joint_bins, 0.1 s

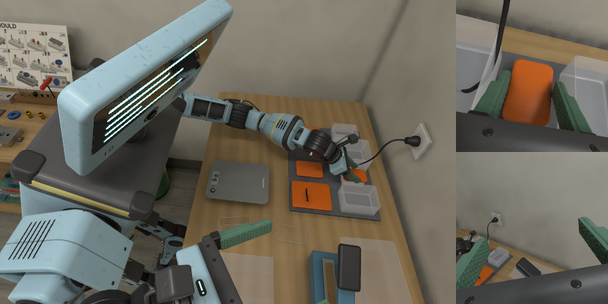R joints 51 100 22 132 -91 35 23, 442 -281 510, 87 48 -7, 48 -84 24, 110. L joints 85 27 -51 74 -155 57 39, 765 228 61, 78 -2 -62, -2 -100 0, 53. Torso joints 379. Base. Camera 384 -406 854, -7 65 -76, 99 11 0

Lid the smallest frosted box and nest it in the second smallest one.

128 128 128 128 128 128 128 255 127 128 128 128 127 127 129 98 128 128 128 128
